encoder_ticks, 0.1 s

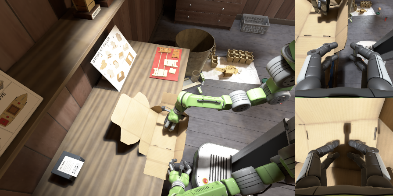R joints -19 -17 71 53 41 -105 144, 536 -7 25, 27 23 -93, 2 -97 -24, 24, tips 18 -20 146, 18 19 147, -18 16 146, -18 -20 147. L joints 31 -22 78 39 116 -158 52, 427 214 49, 1 -77 -64, -100 -1 0, 30, tips 19 23 147, 18 -23 147, -18 -23 147, -18 23 147. Torso joints 682. Base. Camera 510 454 996, 17 -54 -83, -96 -27 -3
1835,1854,2854,2648,2513,851,3685,24,18,-20,146,18,19,147,-18,16,146,-18,-20,147,2402,1799,2938,2489,3367,254,2636,30,19,23,147,18,-23,147,-18,-23,147,-18,23,147,682,0,0,2048

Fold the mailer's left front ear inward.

1835,1852,2835,2649,2504,878,3672,24,18,-21,147,18,20,147,-18,41,152,-18,-20,147,2402,1804,2936,2485,3367,254,2637,30,19,23,147,18,-23,147,-18,-23,147,-18,23,147,681,0,0,2048
